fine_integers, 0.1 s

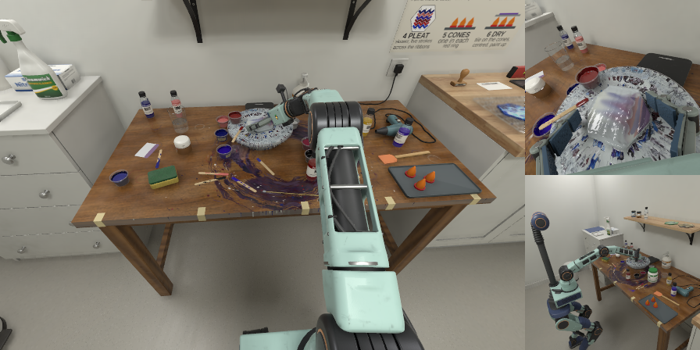R 855 85 83, 56 58 -59, 73 -68 1, 128. Base. Head -4 45. Camera 1 129 615, 71 -5 -71, -7 -100 0
85461,8458,8259,-23176,-10121,-11786,12794,0,0,0,-690,7838

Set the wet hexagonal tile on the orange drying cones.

85466,8473,7958,-23174,-10123,-11788,12796,-1,-2,0,-688,7838
